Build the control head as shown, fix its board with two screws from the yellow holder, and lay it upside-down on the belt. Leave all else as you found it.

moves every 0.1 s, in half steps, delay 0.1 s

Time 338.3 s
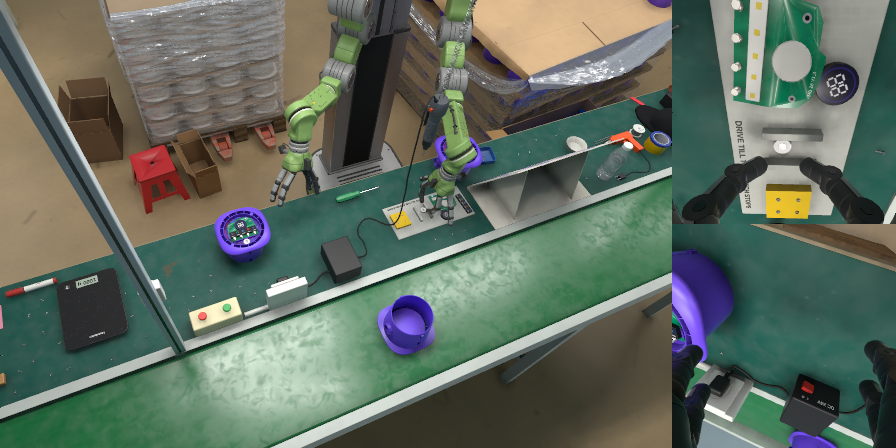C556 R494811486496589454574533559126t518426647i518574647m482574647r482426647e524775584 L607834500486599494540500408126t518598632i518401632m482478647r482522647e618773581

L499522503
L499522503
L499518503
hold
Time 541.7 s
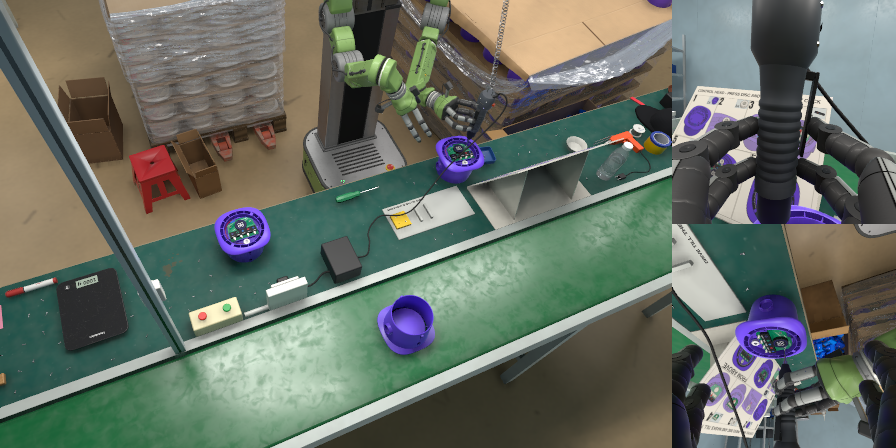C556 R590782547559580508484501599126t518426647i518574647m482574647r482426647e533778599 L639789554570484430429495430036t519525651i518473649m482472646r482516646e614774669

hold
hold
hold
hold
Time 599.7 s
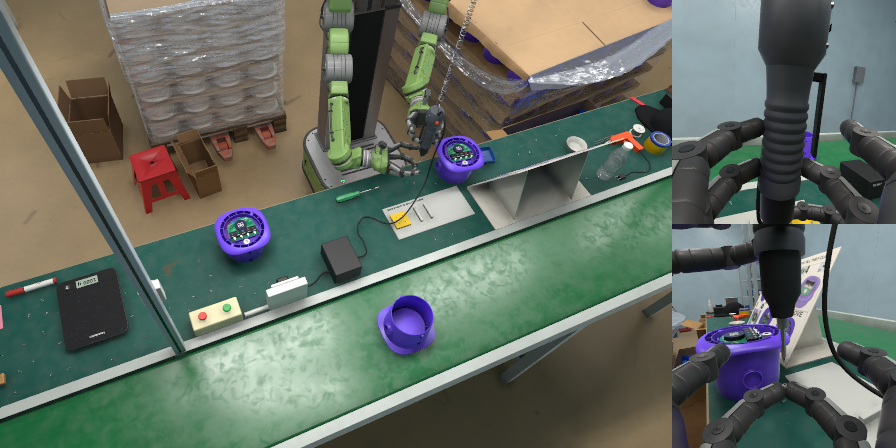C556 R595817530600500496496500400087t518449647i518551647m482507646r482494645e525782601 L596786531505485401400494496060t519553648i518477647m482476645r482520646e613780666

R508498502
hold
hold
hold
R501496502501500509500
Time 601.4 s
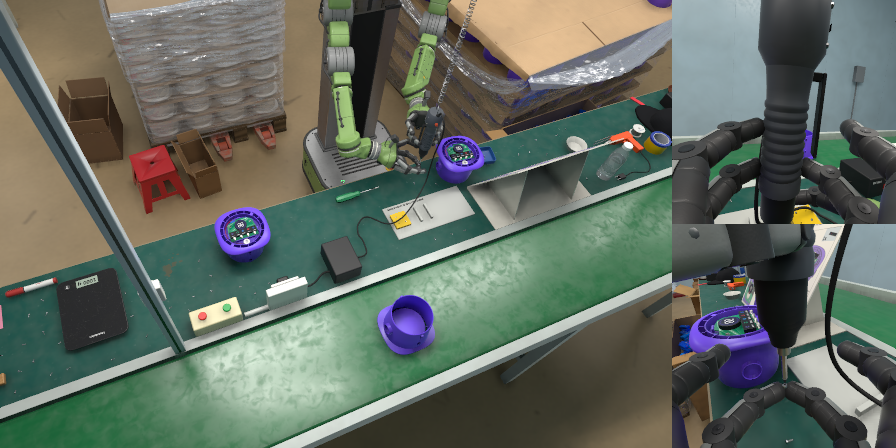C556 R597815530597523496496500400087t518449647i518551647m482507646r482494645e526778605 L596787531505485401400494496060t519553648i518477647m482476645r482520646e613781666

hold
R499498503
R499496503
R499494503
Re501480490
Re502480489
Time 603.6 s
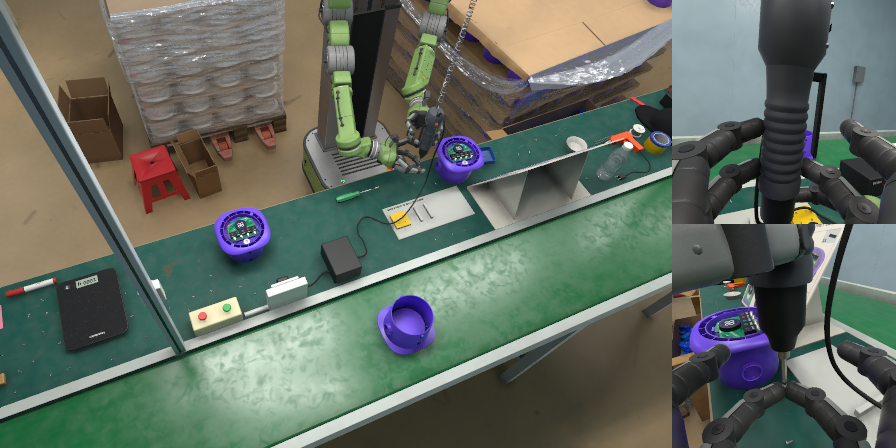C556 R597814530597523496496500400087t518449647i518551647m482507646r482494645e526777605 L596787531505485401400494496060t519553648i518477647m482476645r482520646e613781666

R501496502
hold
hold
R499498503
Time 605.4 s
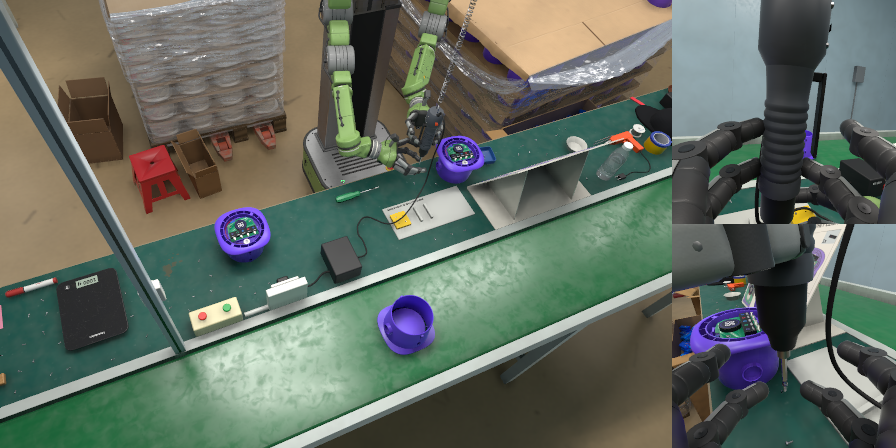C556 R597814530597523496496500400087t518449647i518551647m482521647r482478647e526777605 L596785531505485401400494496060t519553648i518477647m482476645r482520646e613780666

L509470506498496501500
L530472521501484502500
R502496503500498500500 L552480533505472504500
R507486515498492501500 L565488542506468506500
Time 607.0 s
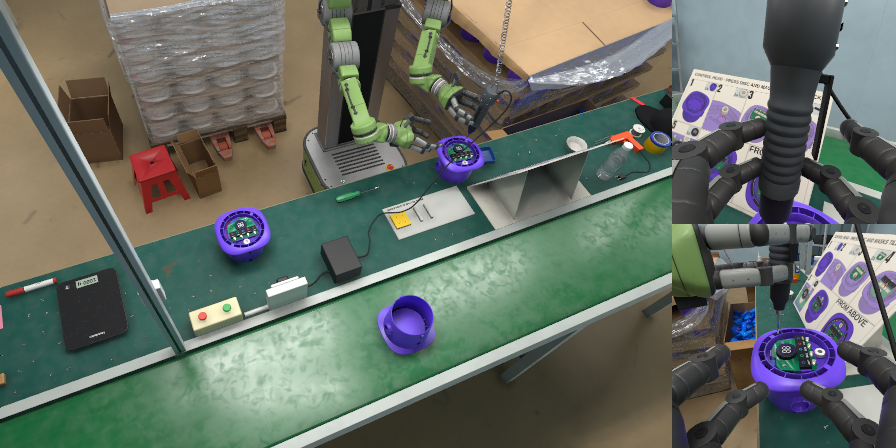C556 R604800544592531524526498404087t518449647i518551647m482521647r482479647e529771603 L640783555570501429429490430059t519553648i518479646m482476645r482520647e615772674

hold
hold
hold
hold
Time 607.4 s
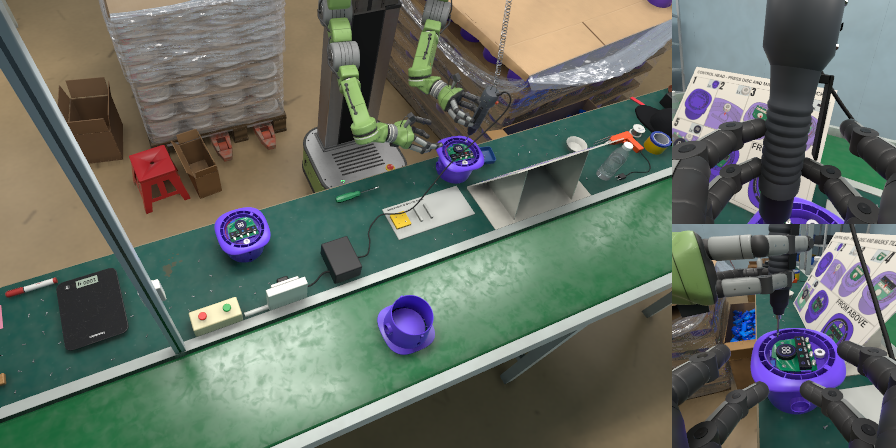C556 R604800544592531524526498404087t518449647i518551647m482521647r482479647e529771603 L640784555570500429429490430059t519553648i518479646m482476645r482520647e615772674

Li500487500
hold
Li500487500
Li500487499
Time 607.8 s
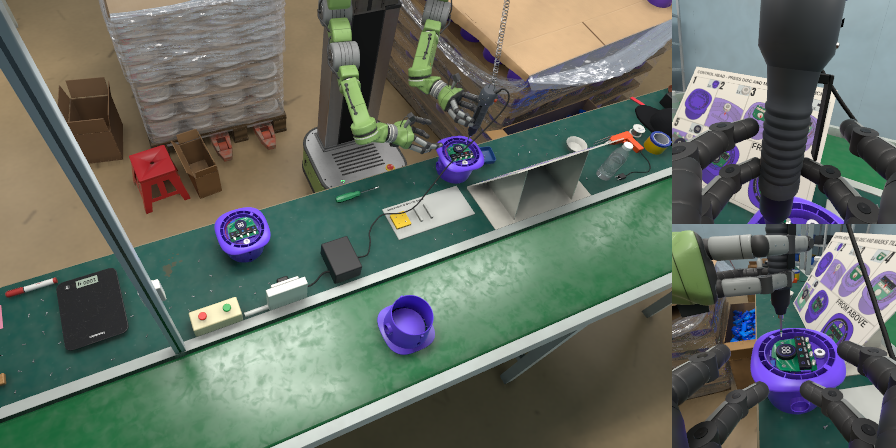C556 R604800544592531524526498404087t518449647i518551647m482521647r482479647e529771603 L640784555570501429429490430070t519553648i518468646m482476645r482520646e615772674

Li500494500
Li500499500
hold
hold
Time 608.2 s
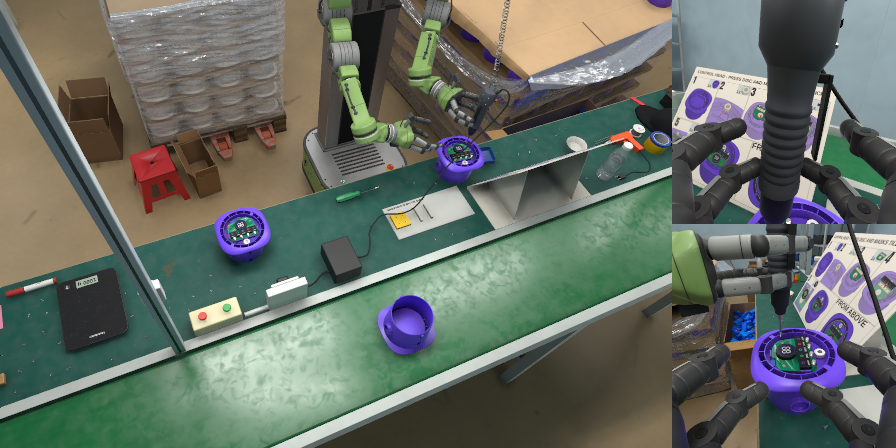C556 R604800544592531524526498404087t518449647i518551647m482521647r482479647e529771603 L640784555570501429429490430074t519553648i518463645m482476645r482520646e615772674

hold
hold
hold
Lt500498500i500502501
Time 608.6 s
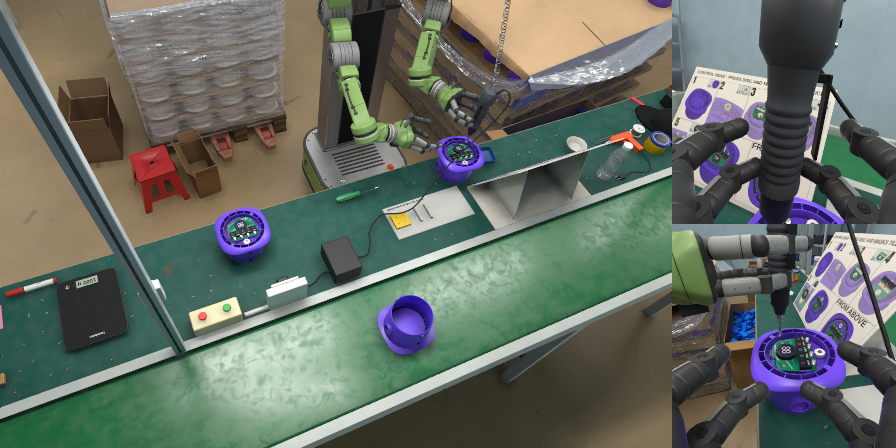C556 R604800544592531524526498404087t518449647i518551647m482521647r482479647e529771603 L640784555570501429429490430074t519553648i518464646m482476645r482520646e615772674

Lt500471499i500511502
Lt500470501
Lt500472500i500513501
Lt500476498i500511500
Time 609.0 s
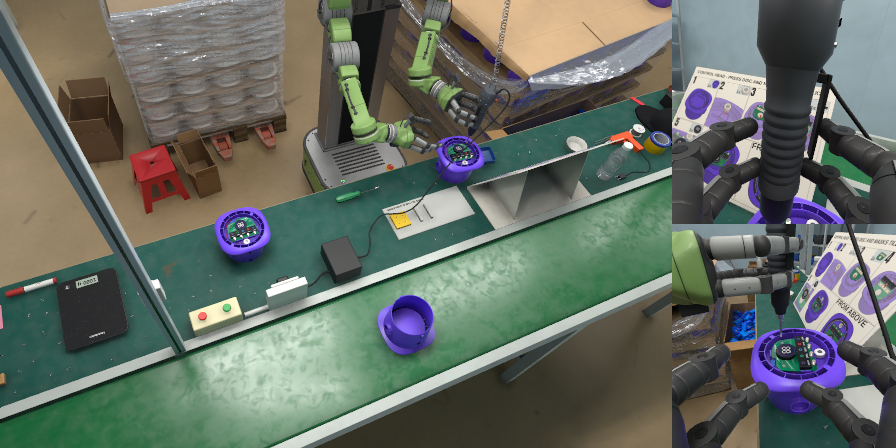C556 R604800544592531524526498404087t518449647i518551647m482521647r482479647e529771603 L640784555570501429429490430040t519530650i518474647m482475645r482519646e615772674

Lt500473495i500508499
Lt500472493i500513497r500452467
Lt500475493i500515496
hold
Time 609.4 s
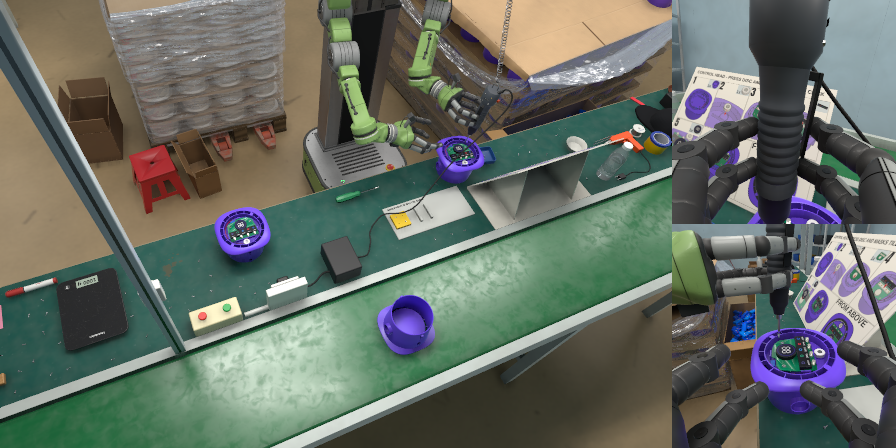C556 R604800544592531524526498404087t518449647i518551647m482521647r482479647e529771603 L640784555570501429429491430036t519525651i518473648m482473645r482516646e615772674

hold
hold
hold
hold
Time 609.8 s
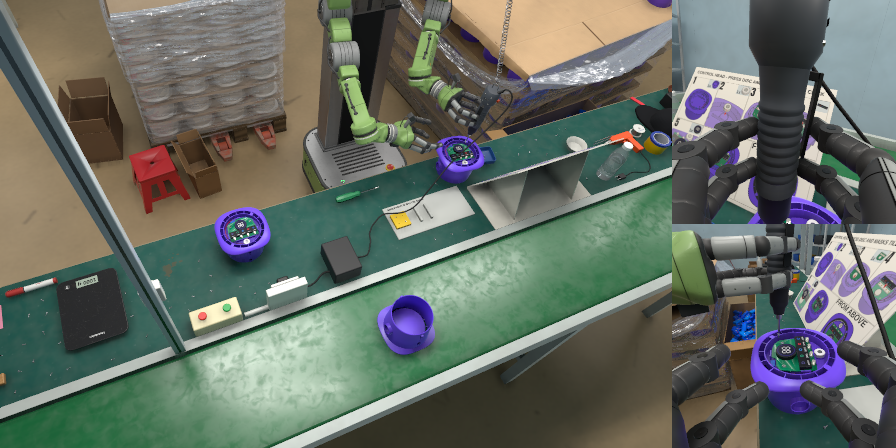C556 R604800544592531524526498404087t518449647i518551647m482521647r482479647e529771603 L640784555570501429429491430036t519525651i518473648m482473645r482516646e615772674

hold
hold
hold
hold
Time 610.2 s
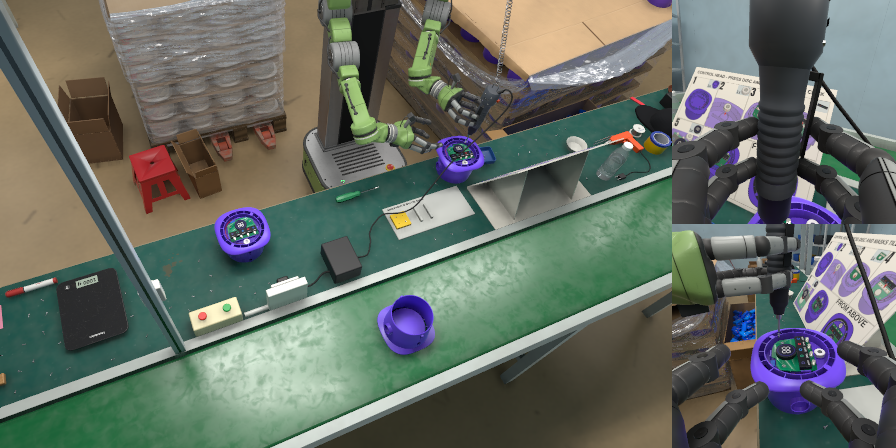C556 R604800544592531524526498404087t518449647i518551647m482521647r482479647e529771603 L640784555570501429429491430036t519525651i518473648m482473645r482516646e615772674

hold
hold
hold
hold
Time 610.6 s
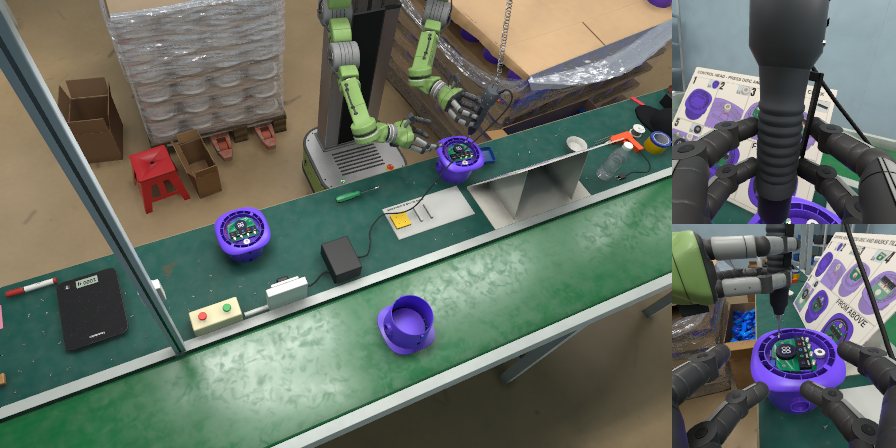C556 R604800544592531524526498404087t518449647i518551647m482521647r482479647e529771603 L640784555570501429429491430036t519525651i518473648m482473645r482516646e615772674

hold
hold
hold
hold
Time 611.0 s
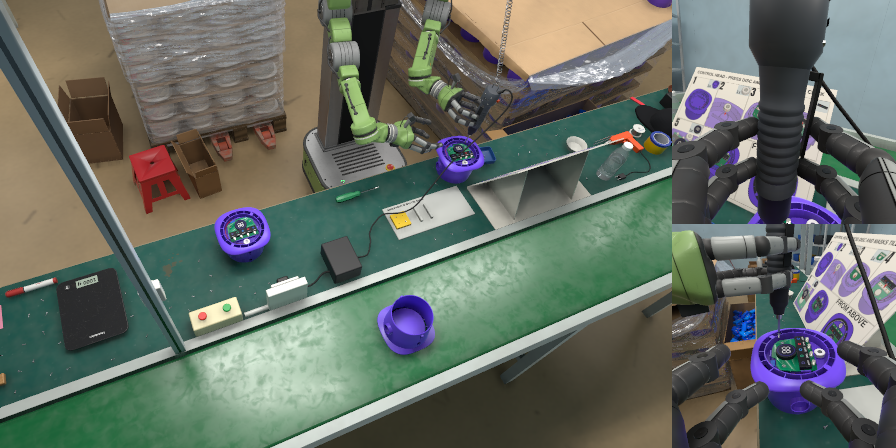C556 R604800544592531524526498404087t518449647i518551647m482521647r482479647e529771603 L640784555570501429429491430036t519525651i518473648m482473645r482516646e615772674

hold
hold
hold
hold
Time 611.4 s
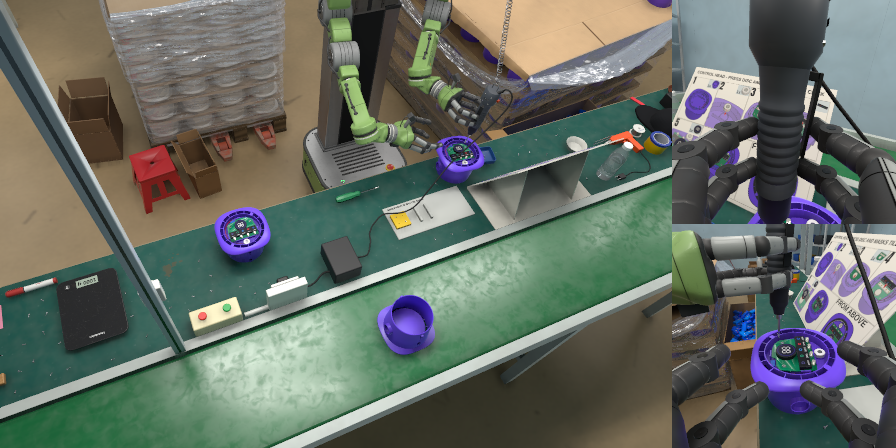C556 R604800544592531524526498404087t518449647i518551647m482521647r482479647e529771603 L640784555570501429429491430036t519525651i518473648m482473645r482516646e615772674

hold
hold
hold
hold
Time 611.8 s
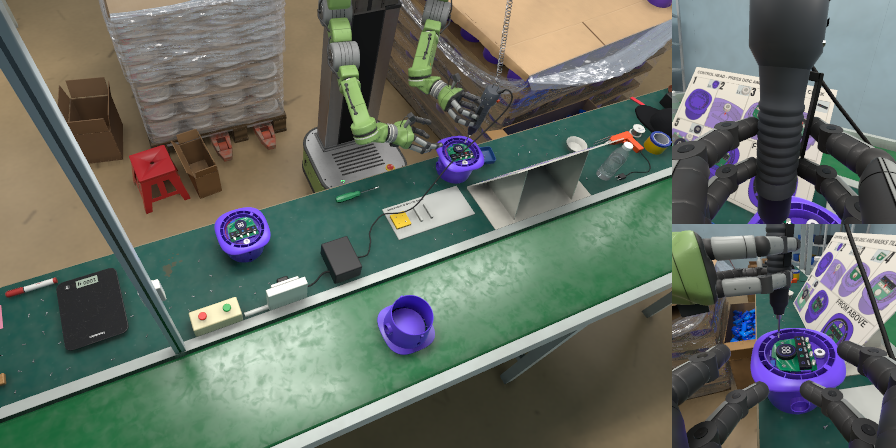C556 R604800544592531524526498404087t518449647i518551647m482521647r482479647e529771603 L640784555570501429429491430036t519525651i518473648m482473645r482516646e615772674

hold
hold
hold
hold
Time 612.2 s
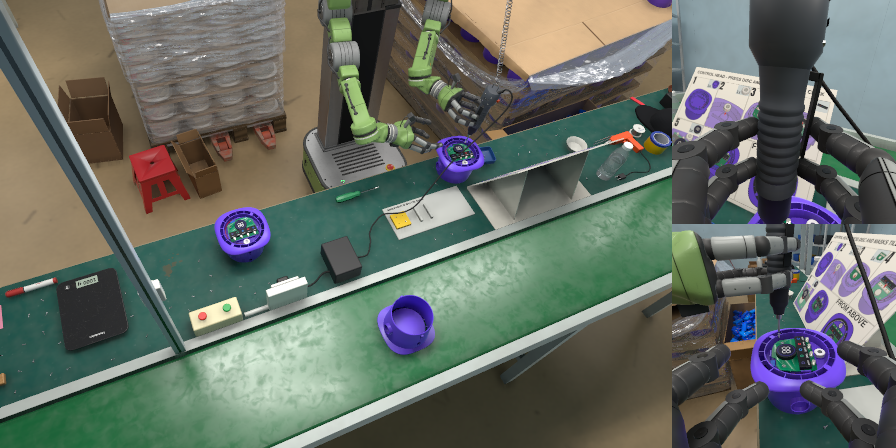C556 R604800544592531524526498404087t518449647i518551647m482521647r482479647e529771603 L640784555570501429429491430036t519525651i518473648m482473645r482516646e615772674

hold
hold
hold
hold
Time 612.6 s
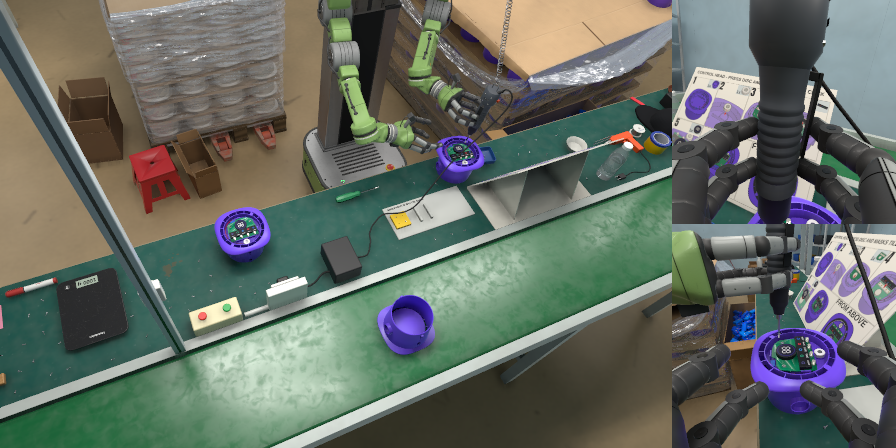C556 R604800544592531524526498404087t518449647i518551647m482521647r482479647e529771603 L640784555570501429429491430036t519525651i518473648m482473645r482516646e615772674

hold
hold
hold
hold
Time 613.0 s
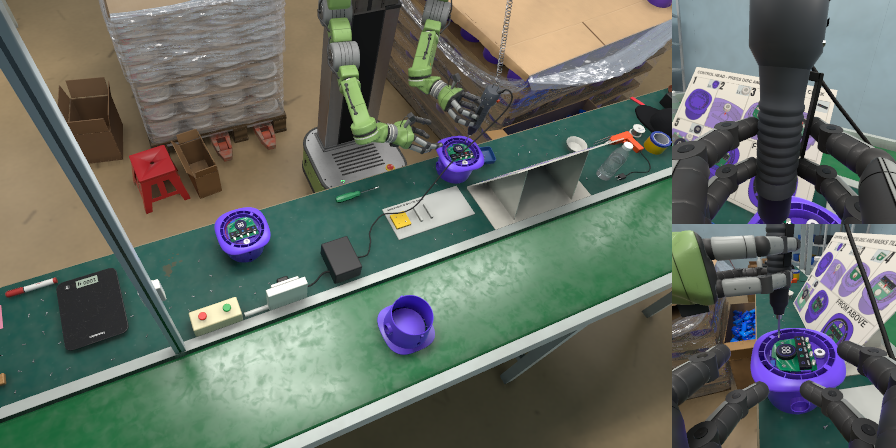C556 R604800544592531524526498404087t518449647i518551647m482521647r482479647e529771603 L640784555570501429429491430036t519525651i518473648m482473645r482516646e615772674

hold
hold
hold
hold
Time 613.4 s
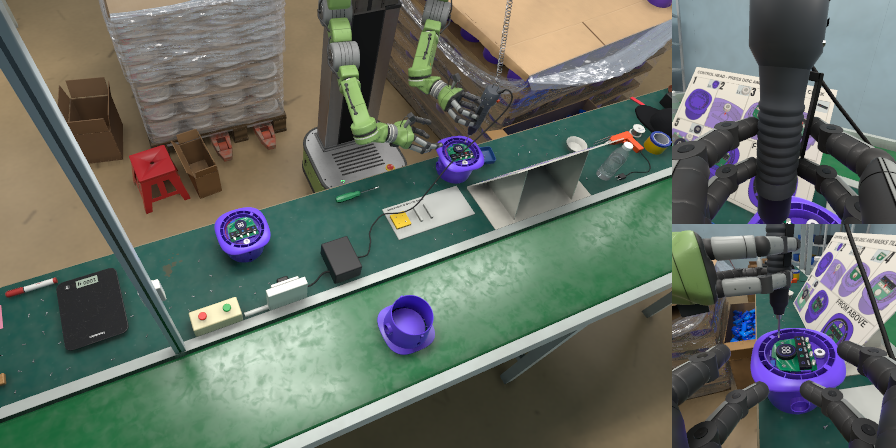C556 R604800544592531524526498404087t518449647i518551647m482521647r482479647e529771603 L640784555570501429429491430036t519525651i518473648m482473645r482516646e615772674

hold
hold
hold
hold
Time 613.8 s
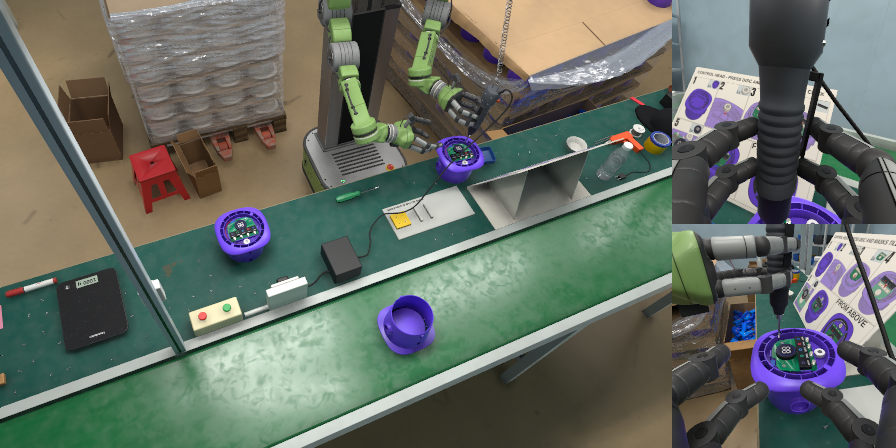C556 R604800544592531524526498404087t518449647i518551647m482521647r482479647e529771603 L640784555570501429429491430036t519525651i518473648m482473645r482516646e615772674

hold
hold
hold
hold
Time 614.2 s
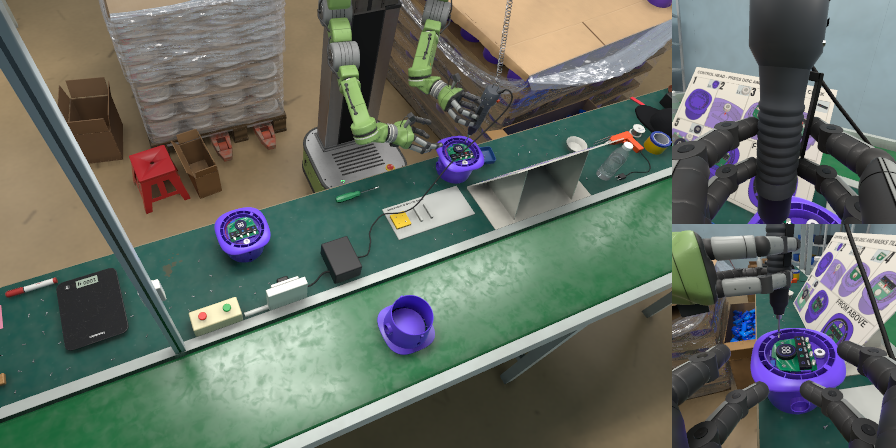C556 R604800544592531524526498404087t518449647i518551647m482521647r482479647e529771603 L640784555570501429429491430036t519525651i518473648m482473645r482516646e615772674

hold
hold
hold
hold
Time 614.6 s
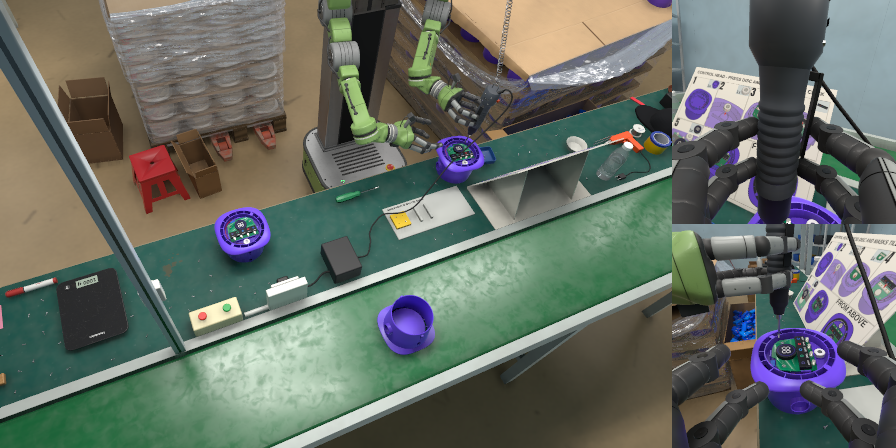C556 R604800544592531524526498404087t518449647i518551647m482521647r482479647e529771603 L640784555570501429429491430036t519525651i518473648m482473645r482516646e615772674

hold
hold
hold
hold
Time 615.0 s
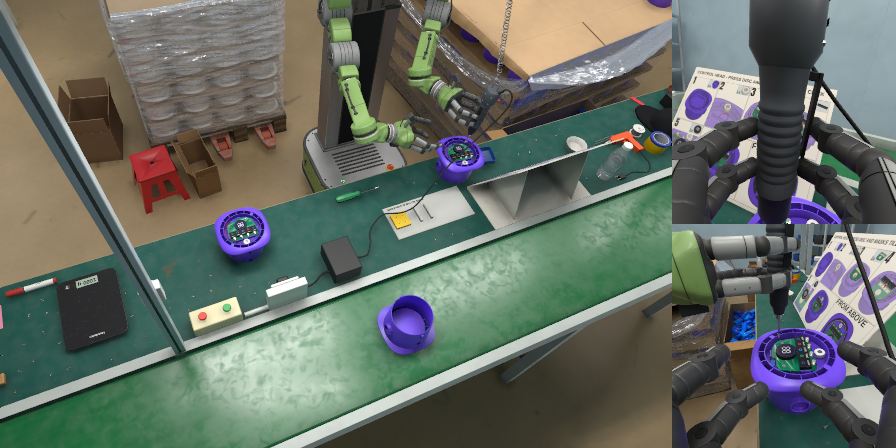C556 R604800544592531524526498404087t518449647i518551647m482521647r482479647e529771603 L640784555570501429429491430036t519525651i518473648m482473645r482516646e615772674

hold
hold
hold
hold
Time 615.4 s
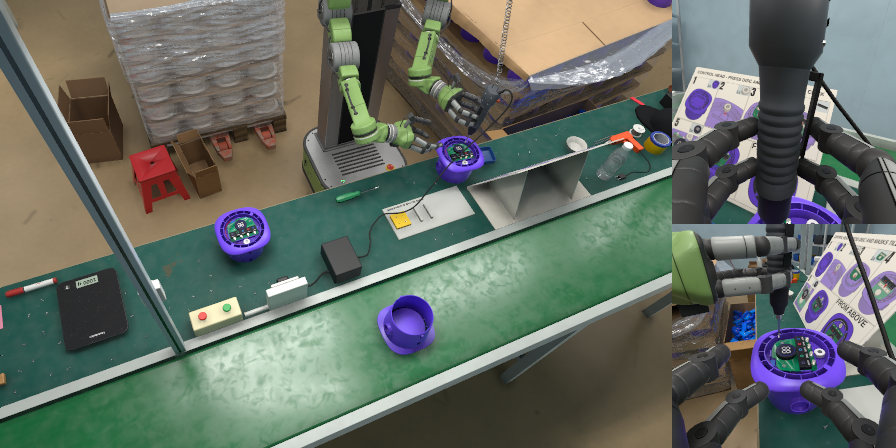C556 R604800544592531524526498404087t518449647i518551647m482521647r482479647e529771603 L640784555570501429429491430036t519525651i518473648m482473645r482516646e615772674

hold
hold
hold
hold
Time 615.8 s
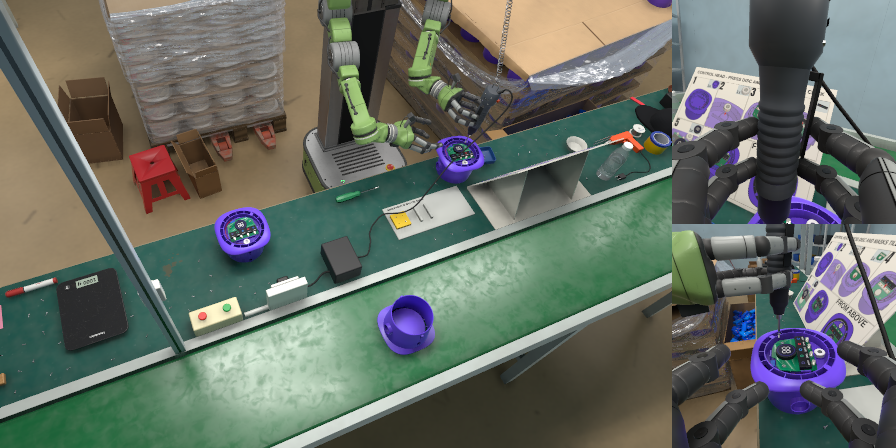C556 R604800544592531524526498404087t518449647i518551647m482521647r482479647e529771603 L640784555570501429429491430036t519525651i518473648m482473645r482516646e615772674

hold
hold
hold
hold
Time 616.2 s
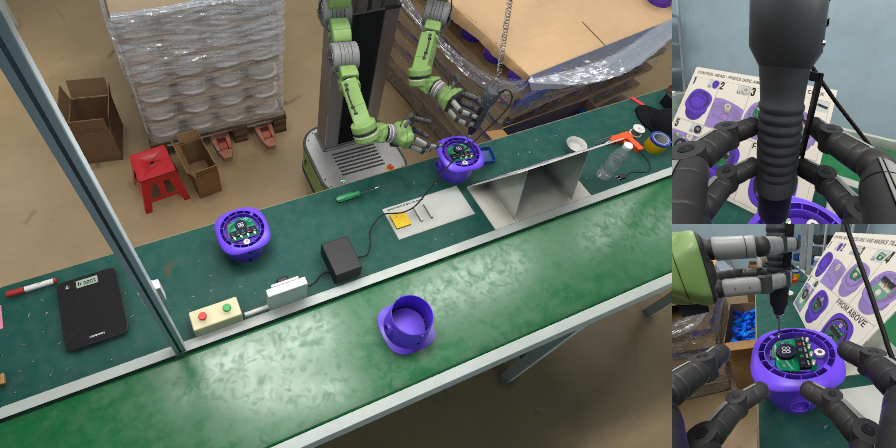C556 R604800544592531524526498404087t518449647i518551647m482521647r482479647e529771603 L640784555570501429429491430036t519525651i518473648m482473645r482516646e615772674

hold
hold
hold
hold
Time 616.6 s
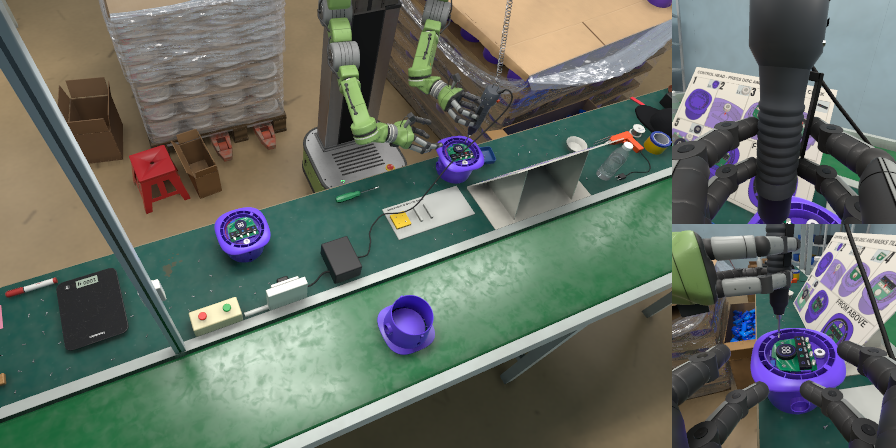C556 R604800544592531524526498404087t518449647i518551647m482521647r482479647e529771603 L640784555570501429429491430036t519525651i518473648m482473645r482516646e615772674

hold
hold
hold
hold
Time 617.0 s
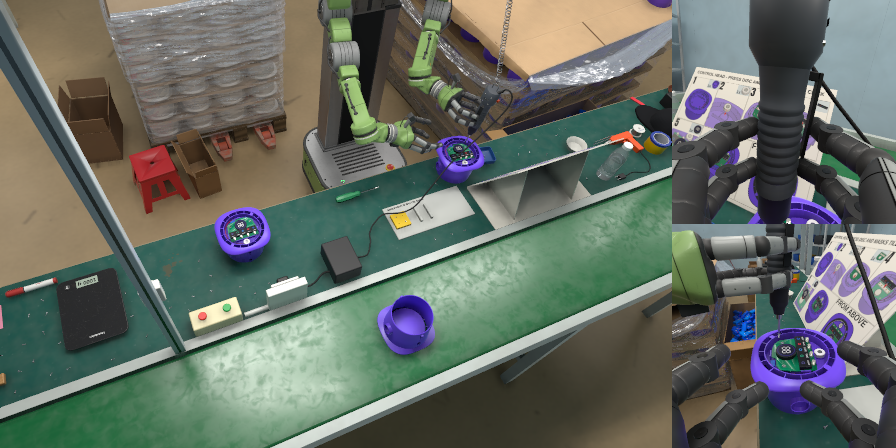C556 R604800544592531524526498404087t518449647i518551647m482521647r482479647e529771603 L640784555570501429429491430036t519525651i518473648m482473645r482516646e615772674

hold
hold
hold
hold
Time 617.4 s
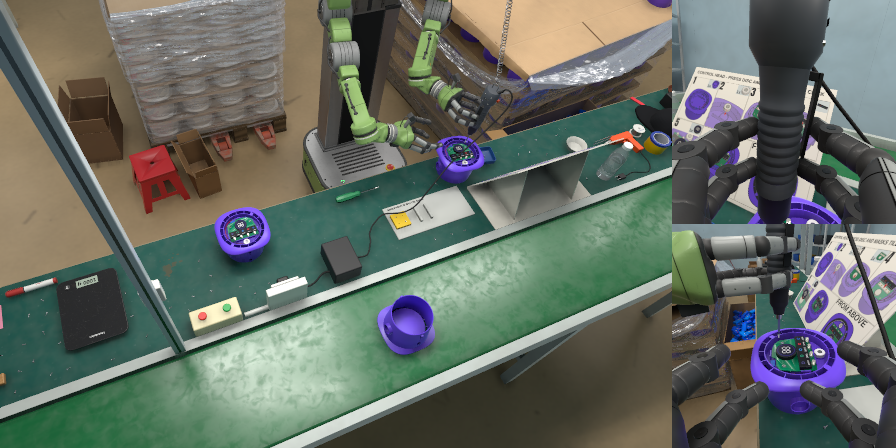C556 R604800544592531524526498404087t518449647i518551647m482521647r482479647e529771603 L640784555570501429429491430036t519525651i518473648m482473645r482516646e615772674

hold
hold
hold
hold
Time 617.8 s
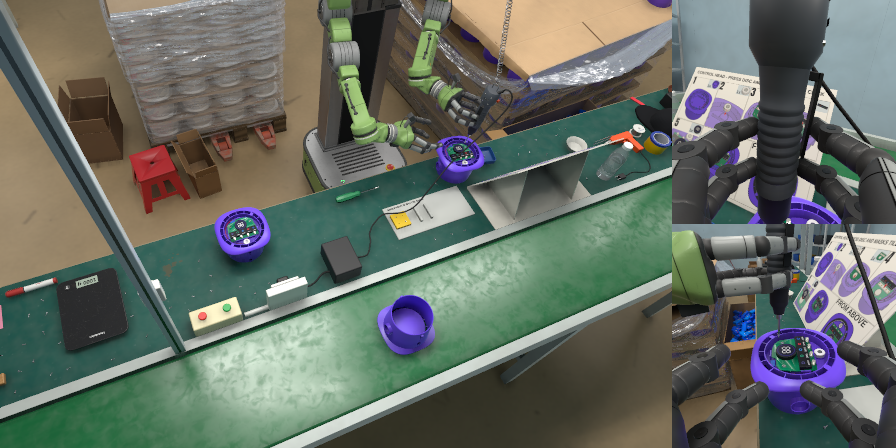C556 R604800544592531524526498404087t518449647i518551647m482521647r482479647e529771603 L640784555570501429429491430036t519525651i518473648m482473645r482516646e615772674

hold
hold
hold
hold
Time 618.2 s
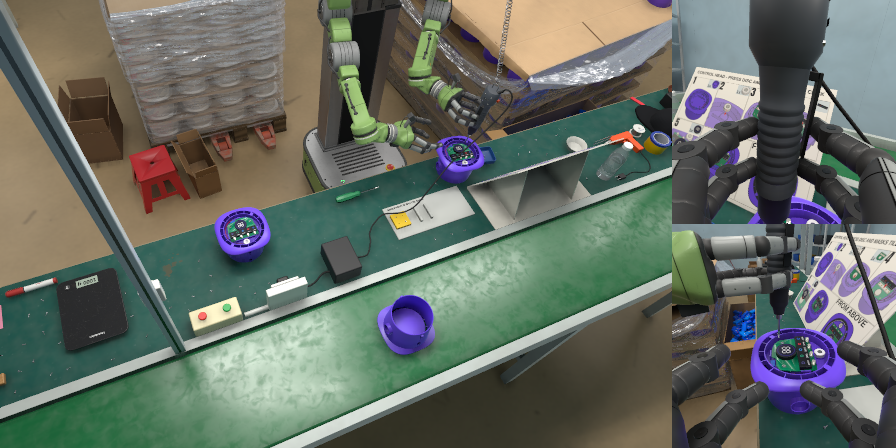C556 R604800544592531524526498404087t518449647i518551647m482521647r482479647e529771603 L640784555570501429429491430036t519525651i518473648m482473645r482516646e615772674

hold
hold
hold
hold
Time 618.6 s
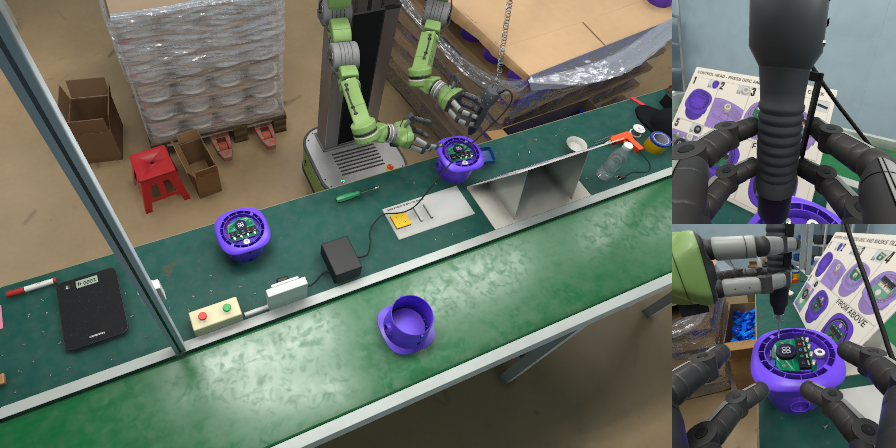C556 R604800544592531524526498404087t518449647i518551647m482521647r482479647e529771603 L640784555570501429429491430036t519525651i518473648m482473645r482516646e615772674

L500504500498500501500
L497508499496500498500
L497508499496500498500
L497510499496500498500
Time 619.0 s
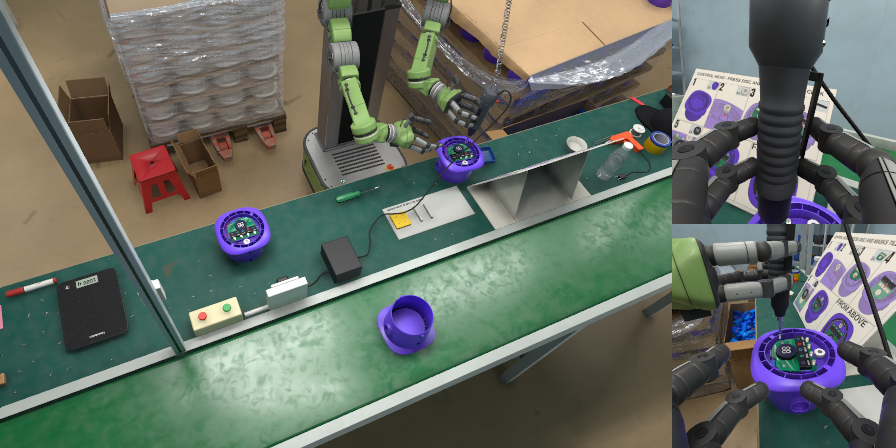C556 R604800544592531524526498404087t518449647i518551647m482521647r482479647e529771603 L640786555570498429429492430036t519525651i518473648m482473645r482516646e615773673

L497510499496500498500
L498510501496500498500
hold
hold
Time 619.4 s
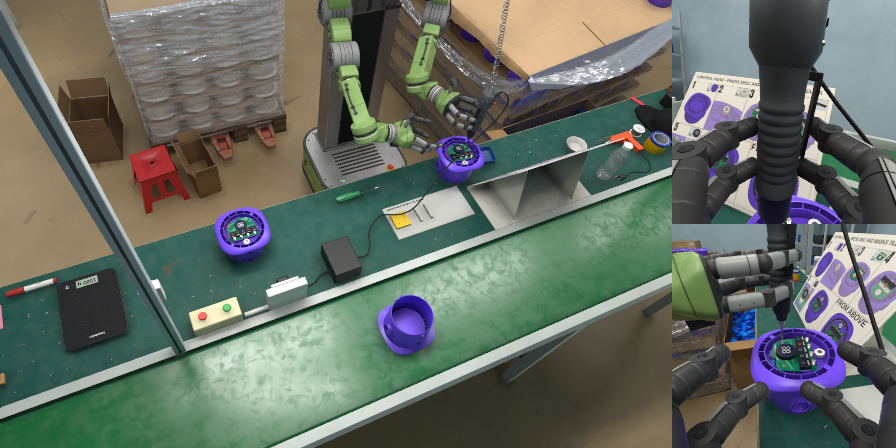C556 R604800544592531524526498404087t518449647i518551647m482521647r482479647e529771603 L639787554570495429429494430036t519525651i518473648m482473645r482517646e615774672

hold
hold
hold
hold
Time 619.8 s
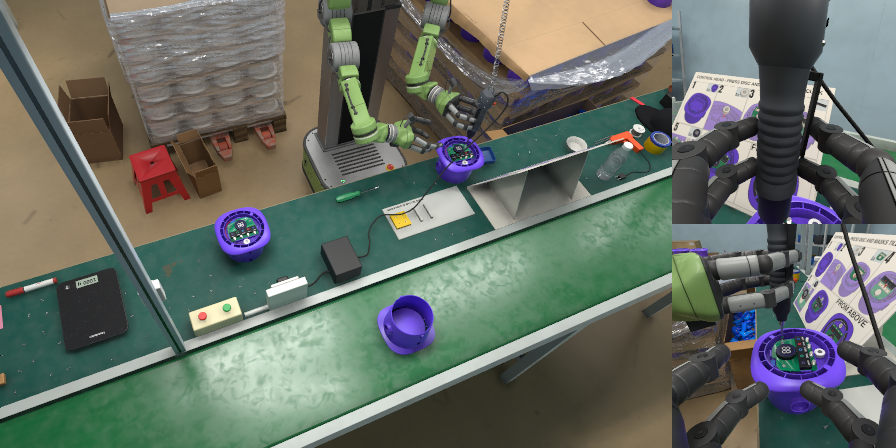C556 R604800544592531524526498404087t518449647i518551647m482521647r482479647e529771603 L639787554570495429429494430036t519525651i518473648m482473645r482517646e615774672

hold
hold
hold
hold
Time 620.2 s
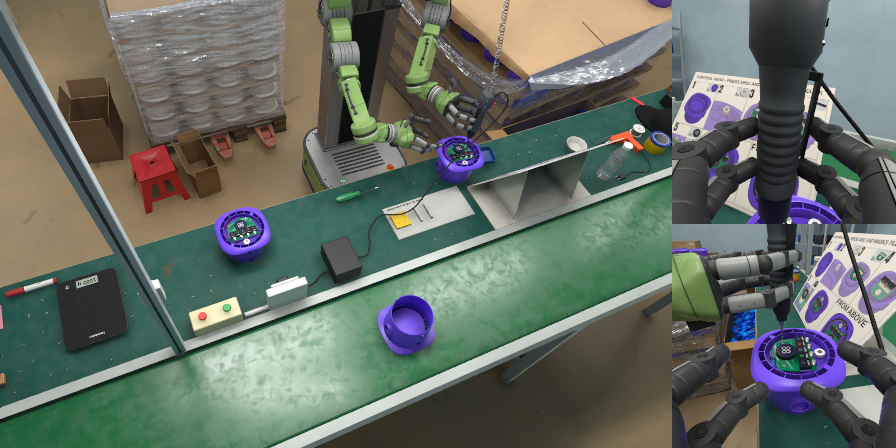C556 R604800544592531524526498404087t518449647i518551647m482521647r482479647e529771603 L639787554570495429429494430036t519525651i518473648m482473645r482517646e615774672

hold
hold
hold
hold
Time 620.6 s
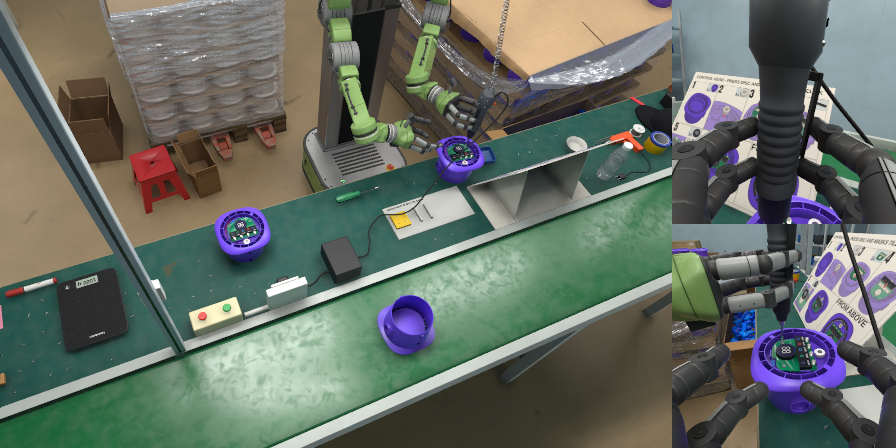C556 R604800544592531524526498404087t518449647i518551647m482521647r482479647e529771603 L639787554570495429429494430036t519525651i518473648m482473645r482517646e615774672

hold
hold
hold
hold
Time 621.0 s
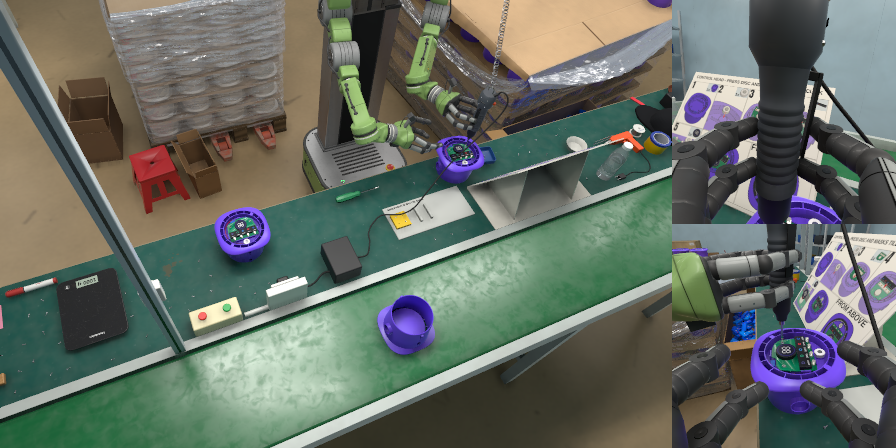C556 R604800544592531524526498404087t518449647i518551647m482521647r482479647e529771603 L639787554570495429429494430036t519525651i518473648m482473645r482517646e615774672

hold
hold
hold
hold
